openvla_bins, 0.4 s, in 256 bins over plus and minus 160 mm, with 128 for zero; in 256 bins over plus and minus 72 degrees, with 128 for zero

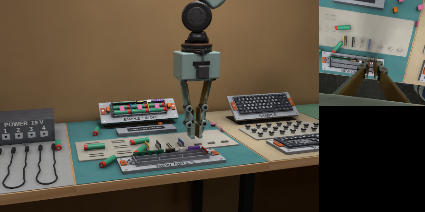R 109 74 1141, 0 97 24, 96 -7 27, 12. Base. Camera 421, 0 -97 -24

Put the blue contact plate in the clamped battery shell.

102 125 167 128 128 128 17 128 128 128
